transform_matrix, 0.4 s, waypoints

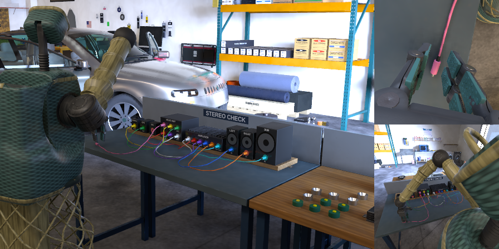R 604 214 49, 1 -1 -100, -90 45 -1, 30. Camera -1291 -1556 711, 83 51 -22, 53 -85 1
matrix: -0.445 -0.895 0.006 0.604 -0.895 0.445 -0.009 0.214 0.006 -0.009 -1.000 0.049; gripper: 0.030

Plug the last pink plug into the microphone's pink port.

matrix: -0.438 -0.899 0.001 0.602 -0.899 0.438 -0.002 0.216 0.001 -0.002 -1.000 0.047
